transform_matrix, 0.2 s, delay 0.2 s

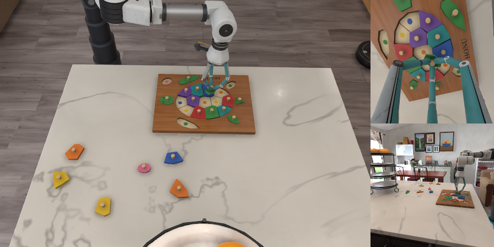R 430 -730 76, -8 -2 -100, 91 41 -8, 8, tips 0 -10 198, 10 6 198, -9 5 199. Base. Camera 114 -1564 1013, 14 58 -80, 97 -24 0
matrix: -0.414 0.907 -0.082 0.430 0.910 0.414 -0.020 -0.730 0.016 -0.083 -0.996 0.076; gripper: 0.008; thumb: 0.000 -0.010 0.198; index: 0.010 0.006 0.198; middle: -0.009 0.005 0.199
base: 0.000 0.000 0.000

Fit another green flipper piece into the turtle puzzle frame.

matrix: -0.486 0.868 -0.096 0.527 0.874 0.485 -0.043 -0.688 0.009 -0.104 -0.994 0.059; gripper: 0.013; thumb: 0.000 0.006 0.192; index: -0.013 -0.008 0.187; middle: 0.014 -0.008 0.188
